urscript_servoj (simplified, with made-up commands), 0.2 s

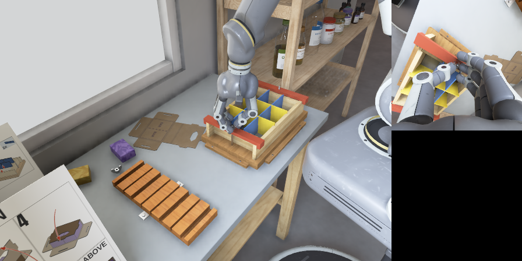R joints -18 19 -5 132 2 30 -53, 450 105 120, 5 6 -100, 65 76 7, 6, tips 0 -14 175, 30 8 176, 0 16 178, -30 10 176. Torso joints 805. Camera -114 569 675, 67 -39 -62, -55 -84 -6
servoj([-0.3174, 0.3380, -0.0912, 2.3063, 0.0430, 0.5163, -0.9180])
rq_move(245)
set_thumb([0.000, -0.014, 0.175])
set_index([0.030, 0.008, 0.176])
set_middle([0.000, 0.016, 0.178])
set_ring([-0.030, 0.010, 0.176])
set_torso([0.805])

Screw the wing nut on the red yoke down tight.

servoj([-0.4651, 0.3396, -0.2233, 2.3135, 0.0766, 0.5066, -0.5006])
rq_move(255)
set_thumb([0.000, -0.012, 0.175])
set_index([0.030, 0.011, 0.177])
set_middle([0.000, 0.011, 0.177])
set_ring([-0.030, 0.011, 0.177])
